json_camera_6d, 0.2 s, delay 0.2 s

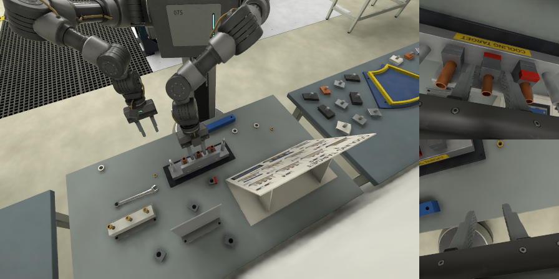R -244 -35 767, 16 76 63, -90 37 -22, 42. L -47 58 753, 16 76 63, 90 -37 22, 42. Base. Camera 741, -1 -53 -85
{"right": {"position": [-0.244, -0.035, 0.767], "rotation": [0.403, 0.533, -0.744, -0.901, 0.374, -0.220], "gripper": 0.042}, "left": {"position": [-0.047, 0.058, 0.753], "rotation": [-0.406, -0.530, 0.744, 0.900, -0.374, 0.224], "gripper": 0.042}, "base": [0.000, 0.000, 0.000]}

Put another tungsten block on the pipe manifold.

{"right": {"position": [-0.244, -0.035, 0.767], "rotation": [0.403, 0.532, -0.745, -0.901, 0.374, -0.220], "gripper": 0.042}, "left": {"position": [-0.028, 0.032, 0.700], "rotation": [-0.562, -0.472, 0.680, 0.804, -0.507, 0.312], "gripper": 0.042}, "base": [0.000, 0.000, 0.000]}
